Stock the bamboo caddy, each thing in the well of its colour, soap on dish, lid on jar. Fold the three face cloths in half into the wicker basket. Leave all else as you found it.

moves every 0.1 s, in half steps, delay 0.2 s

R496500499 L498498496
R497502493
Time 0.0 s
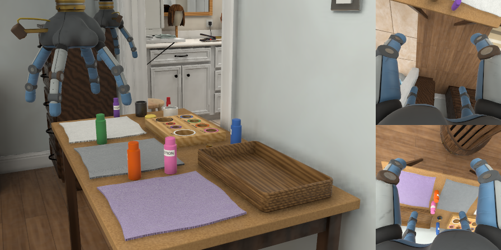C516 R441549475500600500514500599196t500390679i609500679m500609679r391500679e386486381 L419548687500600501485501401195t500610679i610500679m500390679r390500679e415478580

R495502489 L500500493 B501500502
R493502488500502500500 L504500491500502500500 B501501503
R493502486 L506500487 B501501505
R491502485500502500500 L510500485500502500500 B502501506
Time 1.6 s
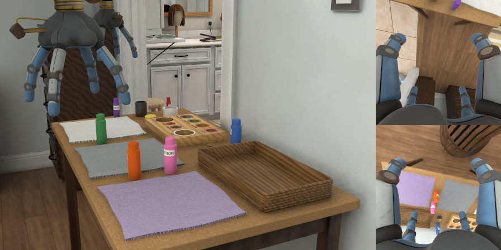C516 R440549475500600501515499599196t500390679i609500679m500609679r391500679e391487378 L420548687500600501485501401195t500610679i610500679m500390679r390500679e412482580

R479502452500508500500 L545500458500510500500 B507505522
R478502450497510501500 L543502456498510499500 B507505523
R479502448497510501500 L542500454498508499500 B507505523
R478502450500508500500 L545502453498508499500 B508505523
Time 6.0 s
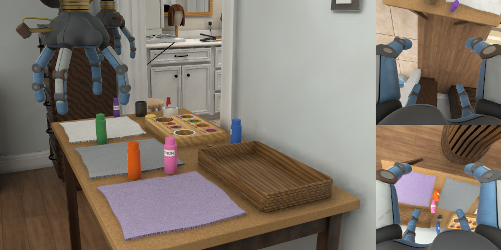C516 R444549477500600500515500599166t500406679i591500679m500591679r409500679e426461376 L421548685500600501478501402165t500594679i591500679m500409679r409500679e399489584

R525496521t500507500i489500500m500489500r511500500 L509498487500518500500t500493500i489500500m500511500r511500500
R525496524500502500500t500508500i489500500m500489500r511500500 L510496485498520499500t500492500i489500500m500512500r512500500
R528496526501504498500t500509500i489500500m500489500r511500500 L511496483498520499500t500491500i488500500m500512500r512500500
R529494529t500509500i489500500m500489500r511500500 L514498483500522500500t500491500i488500500m500512500r512500500
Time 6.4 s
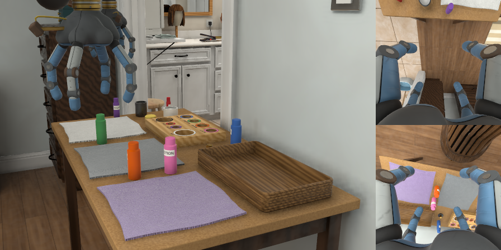C516 R449548481499600500517500599145t500414679i578500679m500578679r422500679e433461380 L424547682500600501465501406144t500586679i578500679m500422679r422500679e398490582

R532494528500502500500t500509500i488500500m500488500r512500500 L514498483500524500500t500491500i488500500m500512500r512500500
R535494530t500509500i488500500m500488500r512500500 L515496481500524500500t500491500i488500500m500512500r512500500
R534496532501502498500t500509500i488500500m500488500r512500500 L516496479498524499500t500491500i488500500m500512500r512500500
R535496530501504498500t500510500i488500500m500488500r512500500 L516496479498526499500t500489500i488500500m500512500r512500500
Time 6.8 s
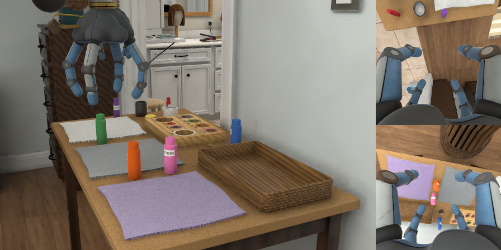C516 R457547487499600500519500598120t500425679i565500679m500565679r435500679e439464386 L427547678500600501449501414119t500575679i564500679m500436679r436500679e395492580

R534494529t500512500i487500500m500487500r513500500 L513496480500526500500t500488500i488500500m500512500r512500500
R535494530499504497500t500512500i487500500m500487500r513500500 L512496482500526500500t500488500i488500500m500511500r511500500
R535494530t500512500i487500500m500487500r513500500 L515496481498524499500t500488500i494500500m500506500r506500500
R534494532500502500500t500513500i487500500m500487500r513500500 L516498479498524499500t500487500i495500500m500504500r504500500
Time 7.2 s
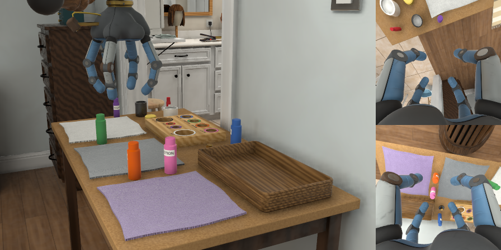C516 R465546494500600500521500598092t500439679i550500679m500550679r450500679e444467393 L431546674500600501433501426091t500561679i550500679m500450679r450500679e393494578

R535494530500502500500t500513500i487500500m500487500r513500500 L513498480500526500500t500495500e500500493
R535494530501504498500t500513499i488500499m500488499r512500499 L515496481500526500500t500494498i489500497m500511497r511500497
R534494532t500513499i493500499m500493499r507500499 L516496479498524499500t500497500i499500500m500501500r501500500
R534496529501502498500t500513500i495500500m500495500r505500500 L514496478498524499500t500495498i495500498m500505498r505500498
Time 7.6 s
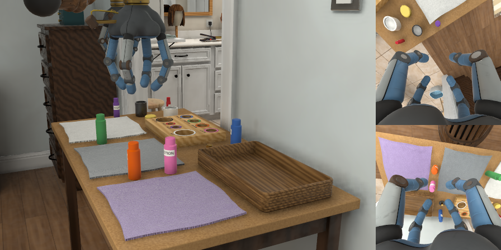C516 R474545501499600500524500597062t500455679i535500679m500535679r465500679e449468400 L435545670500600501420501440076t500550679i544500679m500455679r455500679e391495576

R535494530501504498500t500508500i499500500m500499500r501500500 L515496481500526500500t500489497i489500496m500511496r511500496
R535494530t500504498i490500496m500490496r510500496 L515496481500526500500t500501500i503500500m500498500r498500500
R535494530498502499500t500502500i499500500m500499500r501500500 L515496481500524500500t500501502i506500502m500494502r494500502
R535494530498502499500t500504499i494500498m500494498r506500498 L513496480498524499500i510500503
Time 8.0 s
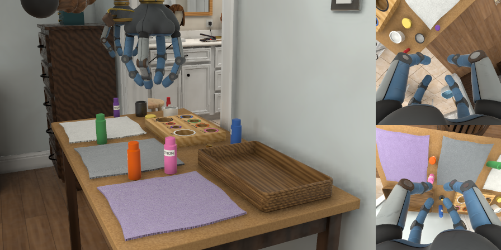C516 R482545508499600500526500597045t500466678i530500678m500530678r470500678e454469407 L439545665500600501410500457058t500542676i536500676m500464676r464500676e390496575

R534494532501504498500t500511497i488500495m500488495r512500495 L513496480498526499500
R534494532t500500501i503500501m500503501r497500501 L515496481500526500500
R534494529501502498500t500499501 L515496481500524500500
R534494529501504498500 L513498480500524500500
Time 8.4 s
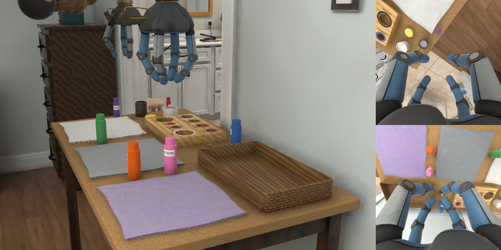C516 R490544514499600500528500596028t500474676i521500675m500521675r479500675e460469415 L443544661500600501403500475072t500546679i545500679m500455679r455500679e388497574

R535494530t500499501 L513496480500526500500
R535494530501502498500 L516496479498526499500
R535494530501502498500 L516496479498524499500
R534494529501504498500 L515496481499524502500
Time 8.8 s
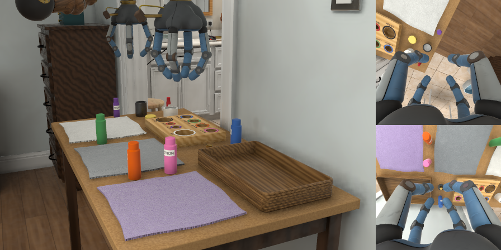C516 R499543521499600500530500595042t500469679i530500679m500530679r470500679e464468422 L447543656500600500400500495072t500546679i545500679m500454679r454500679e386498574

R534494529 L514496483500524500500e511494495
R532494528501502498500 L514496483498524499500e509496494
R528494526499502497500 L512496482498522499500
R528494523499502497500 L511496483500520500500
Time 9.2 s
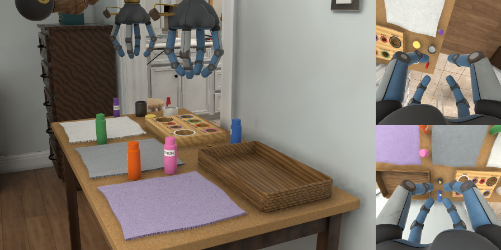C516 R507542528499600500532500595042t500469679i530500679m500530679r470500679e469466430 L451543652500600500401500514072t500546679i545500679m500454679r454500679e387498573

R525494521501502498500 L510496485500518500500
R521496519 L508498488500516500500
R515496517500502500500 L507498490500512500500
R513496513 L504498491500510500500
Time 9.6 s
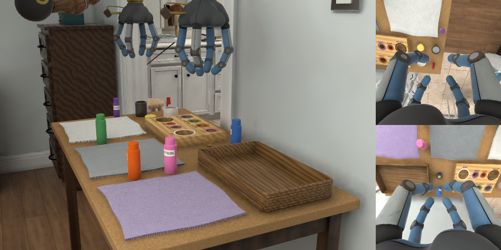C516 R513541532500600500533500594042t500469679i530500679m500530679r470500679e472465436 L453542649500600500404500528072t500546679i545500679m500454679r454500679e386498572

R510496511501502498500 L503498492498508499500
R507498507 L502498494498506499500
R502498504 L499498497500504500500
R499498502 L498498499
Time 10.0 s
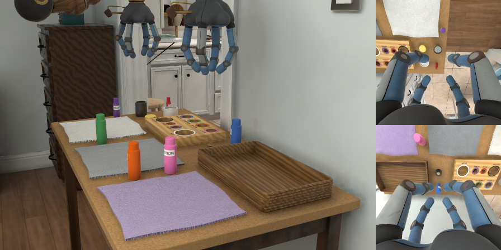C516 R516541535500600500535500594042t500469679i530500679m500530679r470500679e473464439 L455542647500600500406500534072t500546679i545500679m500454679r454500679e386498572

hold
R497498501
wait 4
R494496501 L496498499
hold
L496498499
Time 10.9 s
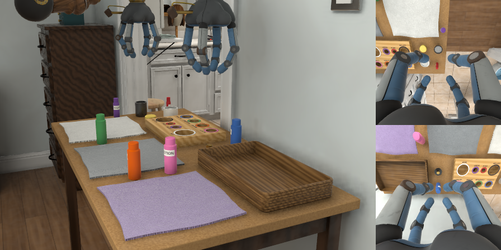C516 R516541535500600500535500594042t500469679i530500679m500530679r470500679e473464439 L455542647500600500406500534072t500546679i545500679m500454679r454500679e386498572

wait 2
L497500501
R498504499e506500506 L497506501e507502500
R497518501e506512506 L497518501e507516500
R497530501e506528506 L498530499e506530502
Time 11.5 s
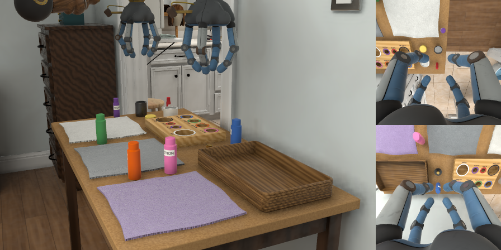C516 R516541535500600500535500594042t500469679i530500679m500530679r470500679e474464439 L455542647500600500406500534072t500546679i545500679m500454679r454500679e386499572

R498540499e503540507 L498542499e506538502
R498550499e500546507 L497552501e503540502
R497550501e499544509 L497550501e503540502
R497542501e502540508 L497542501e505538503
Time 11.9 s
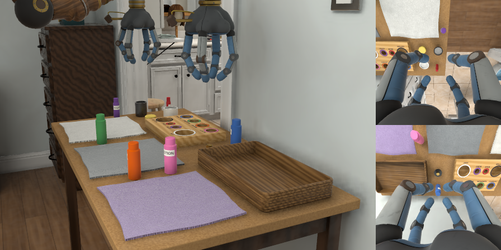C516 R516549535500600500535500594042t500469679i530500679m500530679r470500679e474472439 L455550647500600500406500534072t500546679i545500679m500454679r454500679e386507572

R497536501e503538507 L497538501e506538502
R496536499e503540507 L496538499e506538502
R498536499e501540506 L497536501e506538502
R498540499e503540507 L497540501e506538502
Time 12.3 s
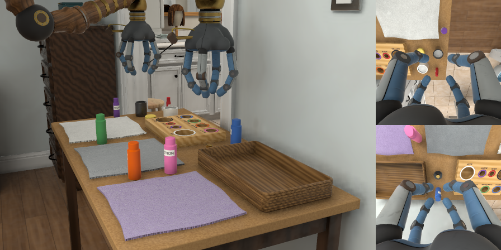C516 R516559535500600500535500594042t500469679i530500679m500530679r470500679e474481439 L455560647500600500406500534072t500546679i545500679m500454679r454500679e386516572

R497540501e503540507 L498540499e506538502
R497538501e503540507 L498538499e506538502
R497536501e503540507 L497538501e506538502
R498536499e503540507 L497538501e506538502
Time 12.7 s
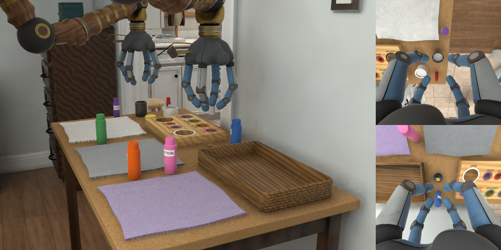C516 R516568535500600500535500594042t500469679i530500679m500530679r470500679e474490439 L455569647500600500406500534072t500546679i545500679m500454679r454500679e386525572

R498528499e504536505 L497528501e509536501
R497516501e504522505 L497514501e509522501
L498504499e509506501
hold
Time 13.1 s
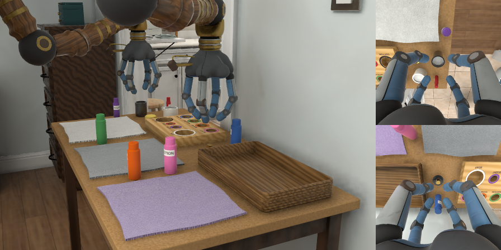C516 R516576535500600500535500594042t500469679i530500679m500530679r470500679e474498439 L455577647500600500406500534072t500546679i545500679m500454679r454500679e386533572

hold
L497500501
hold
hold
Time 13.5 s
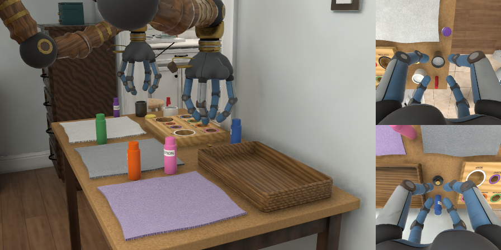C516 R516576535500600500535500594042t500469679i530500679m500530679r470500679e474498439 L455577647500600500406500534072t500546679i545500679m500454679r454500679e386533572

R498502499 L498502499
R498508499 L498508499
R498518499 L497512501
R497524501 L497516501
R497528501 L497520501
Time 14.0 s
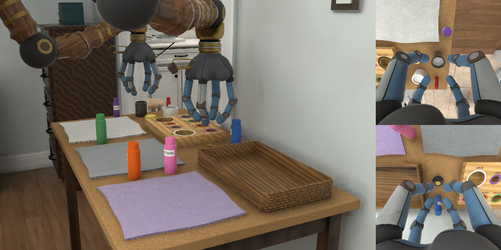C516 R516577535500600500535500594042t500469679i530500679m500530679r470500679e474499440 L455578647500600500406500534072t500546679i545500679m500454679r454500679e386533572

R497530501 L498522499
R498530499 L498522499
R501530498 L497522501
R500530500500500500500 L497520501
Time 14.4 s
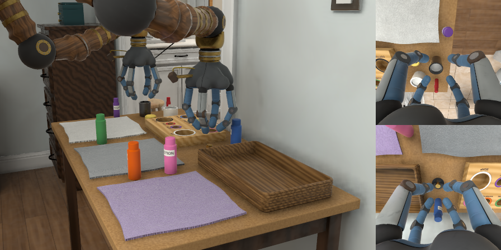C516 R516584535500600500535500594042t500469679i530500679m500530679r470500679e472501441 L455583647499600500406500534072t500546679i545500679m500454679r454500679e385534572

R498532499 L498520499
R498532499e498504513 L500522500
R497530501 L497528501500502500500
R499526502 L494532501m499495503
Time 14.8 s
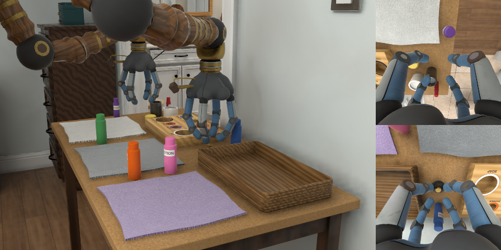C516 R516591535499600500535500594042t500469679i530500679m500530679r470500679e471503443 L455586647501600500406501534069t500546679i545500679m500457677r454500679e383534572

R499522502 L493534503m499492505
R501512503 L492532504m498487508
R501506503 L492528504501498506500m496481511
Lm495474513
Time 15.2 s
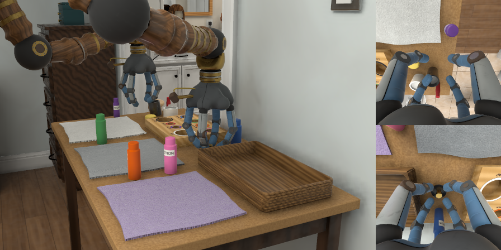C516 R516597534500600500535500594042t500469679i530500679m500530679r470500679e470505444 L456588646503600500407503536057t500546679i545500679m503469670r454500679e382535573

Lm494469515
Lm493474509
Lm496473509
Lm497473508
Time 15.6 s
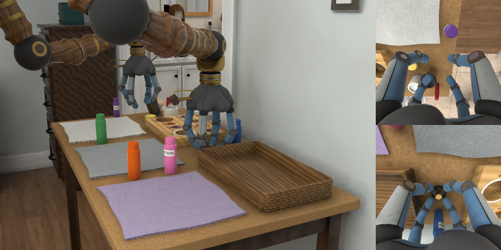C516 R516597535500600500534500594042t500469679i530500679m500530679r470500679e470505444 L456590647503600500406503535063t500546679i545500679m500463676r454500679e382535573

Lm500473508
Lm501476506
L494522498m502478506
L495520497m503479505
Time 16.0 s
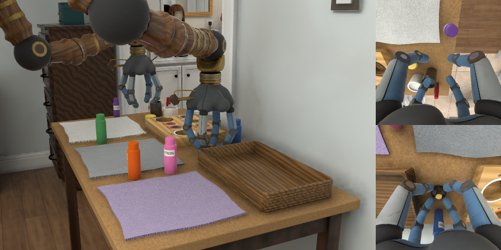C516 R516597535500600500535500594042t500469679i530500679m500530679r470500679e470505444 L456589647504600500406503534072t500546679i545500679m493454679r454500679e382535573

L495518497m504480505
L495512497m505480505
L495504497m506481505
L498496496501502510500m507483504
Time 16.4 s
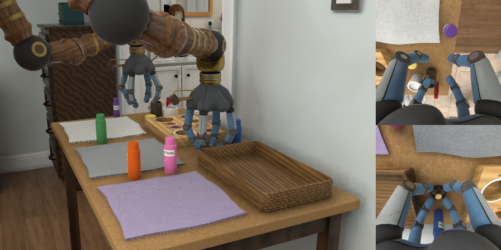C516 R516597535500600500535500594042t500469679i530500679m500530679r470500679e470505444 L455589647504600500406503534076t500546679i545500679m493451680r454500679e382535573

L498490496m508487503
L498484496m508494501
L497480498501500506500m507501500
L498476499m501512497
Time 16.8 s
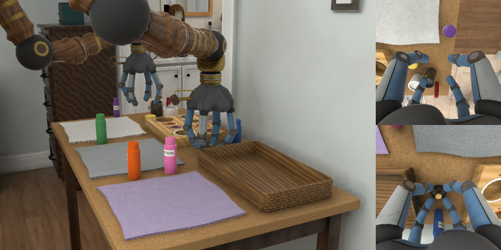C516 R517598535500600500535500594042t500469679i530500679m500530679r470500679e470505444 L455587647500600500406500535090t500546679i545500679m501437684r454500679e383534573

L498476499501500503500m498516496
L497480501m496514496e518490498
L497486501
hold
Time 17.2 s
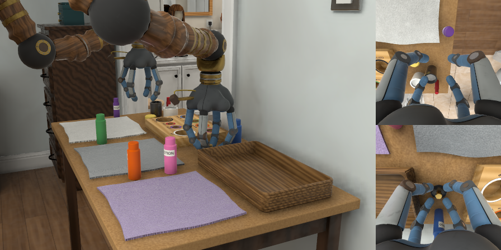C516 R516597535500600500535500594042t500469679i530500679m500530679r470500679e470505444 L455582647498600500406498535076t500546679i545500679m501451680r454500679e386533572

L497498501
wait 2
Rt500503500i498500500m500498500r502500500 L500500500500498500500t500497500i498500500m500503500r502500500
Rt500506500i495500500m500495500r505500500 L503500499500494500500t500497499i497500499m500504499r503500499
L508500498500488500500t500494498i492500498m500509497r508500498
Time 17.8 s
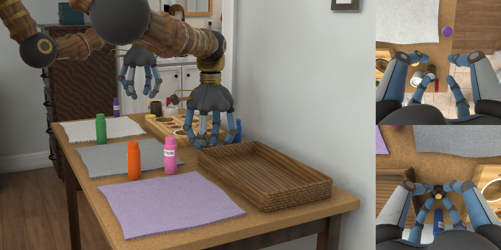C516 R516597535500600500535500594042t500469679i530500679m500530679r470500679e470505444 L455581647498600500406498535073t500546679i545500679m500454679r454500679e386533572

Rt500506500i495500500m500495500r505500500 L513500499500482500500t500498500i499500500m500502500r501500500
Rt500505500i495500500m500495500r505500500 L517500499501478498500t500496499i496500499m500505499r505500499
Rt500505500i495500500m500495500r505500500 L520500499501476498500t500502501i502500501m500497501r498500501
Rt500506500i498500500m500495500r502500500 L520500499500476500500m500498501
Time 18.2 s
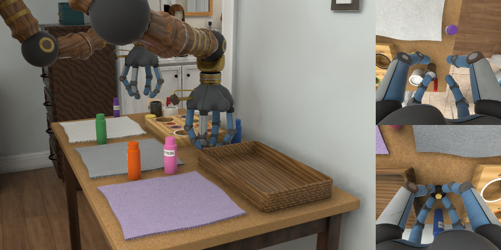C516 R516597535500600500535500594030t500476679i525500679m500525679r475500679e470505444 L458581647498600500403498524062t500541678i541500678m500459678r459500678e389531572

Rt500502499i497500499m500498499r502500499 L520500499501476498500
Rt500505497i492500496m500492496r508500496 L518502498501476498500
Rt500505496i492500496m500491495r508500496 L520500499501476498500
Ri492500496 L520500499501476498500
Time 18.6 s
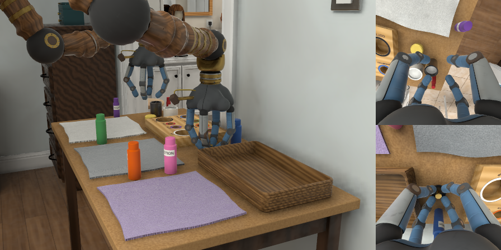C516 R516597535500600500535500594026t500479680i524500679m500524680r476500679e470505444 L462582646498600500400498506065t500543679i542500678m500458679r458500678e393529571

Rt500504499i495500498m500495498r505500498 L518500498501476498500
Rt500504499i495500498m500495498r505500498 L517498499501478498500
Rt500505498i494500497m500494497r506500497 L514500500498480499500e527482496
Rt500505497i493500496m500492496r507500496 L507500500498486499500
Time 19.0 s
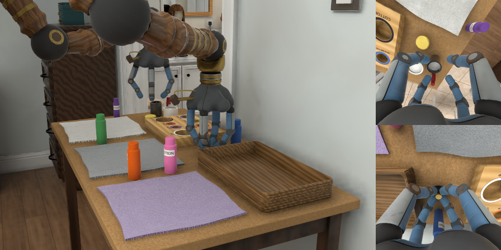C516 R516597535500600500535500594015t500483677i517500676m500518677r483500676e470505444 L467582646499600500401499487066t500543679i542500678m500457679r458500679e397526570

Rt500506497i492500496m500491495r508500496 L506498499501492498500
Rt500507496i491500495m500490494r509500495
hold
Rm500490495
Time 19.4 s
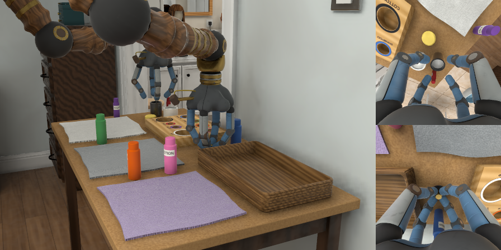C516 R516597535500600500535500594013t500484677i516500676m500517676r484500676e470505444 L470582646500600500403500478066t500543679i542500678m500457679r458500679e399525569

hold
hold
L497502501
L497504501
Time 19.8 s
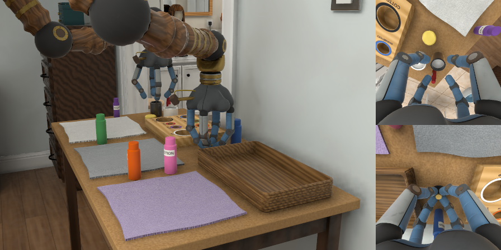C516 R516597535500600500535500594013t500484677i516500676m500517676r484500676e470505444 L470582646500600500402500478066t500543679i542500678m500457679r458500679e399525569

L497508501
L497510501
L497510501
L497508501
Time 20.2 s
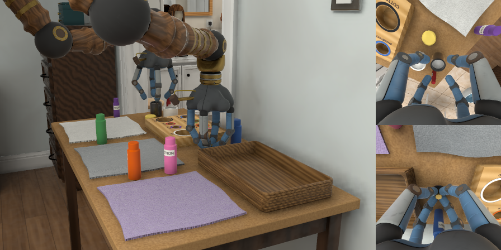C516 R516597535500600500535500594013t500484677i516500676m500517676r484500676e470505444 L470584646500600500402500478066t500543679i542500678m500457679r458500679e399525570

L497508501
L497510501
L497510501
L499510502
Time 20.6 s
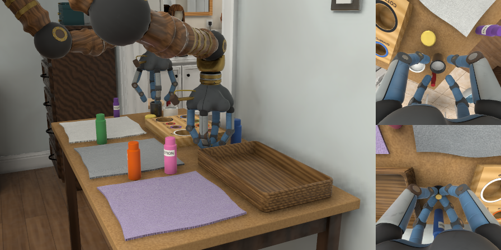C516 R516597535500600500535500594013t500484677i516500676m500517676r484500676e470505444 L470586646500600500402500478066t500543679i542500678m500457679r458500679e398526570

L497510501
L497510501
L497510501
L498508499
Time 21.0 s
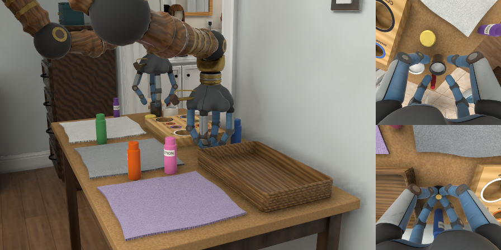C516 R516597535500600500535500594013t500484677i516500676m500517676r484500676e470505444 L470589646500600500402500478066t500543679i542500678m500457679r458500679e398526570

L498506499
L497506501
hold
hold
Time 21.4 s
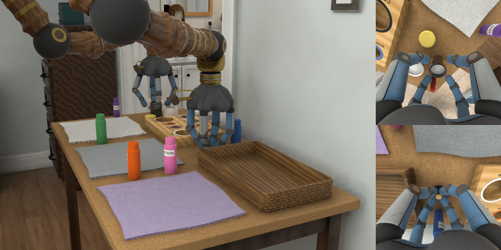C516 R516597535500600500535500594013t500484677i516500676m500517676r484500676e470505444 L470591646500600500402500478066t500543679i542500678m500457679r458500679e398526570

hold
Lt500496500i497500500m500505500r504500500
Lt500495500i496500500
Lt500495500m500506500r504500500
Lt500495500i496500500m500506499r504500500
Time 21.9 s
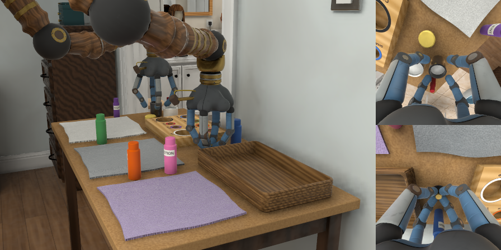C516 R516597535500600500535500594013t500484677i516500676m500517676r484500676e470505444 L470591646500600500402500478060t500540679i540500678m500460679r460500679e398526570

Lt500495500i496500500m500506500r504500500
Lt500495500m500505500r504500500
Lt500495500i496500500m500505500r504500500
Lt500495500i496500500m500505500r504500500
